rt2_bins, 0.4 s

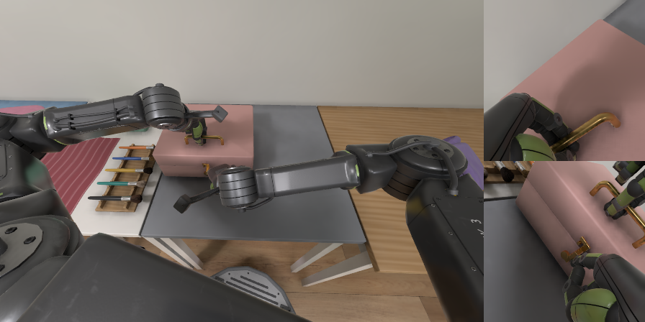R 315 171 55, 0 0 -100, 74 67 0, 0, tips 28 83 84, 22 122 116, 5 40 64, -9 37 59, -21 38 54. L 422 277 132, 1 -1 -100, -95 -31 0, 0, tips 16 -44 123, 24 -51 124, 6 -50 124, -10 -43 56, -22 -42 51. Base. Head 19 52. Camera 92 27 534, 58 21 -78, 33 -94 0

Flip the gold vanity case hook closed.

0 126 137 129 128 128 128 255 128 128 128 127 126 129 128 128 128 128 128 128 128 128 128 128 128 127 128 128 128 255 128 128 128 128 128 128 128 128 128 128 128 128 128 128 128 128 128 128 128 128
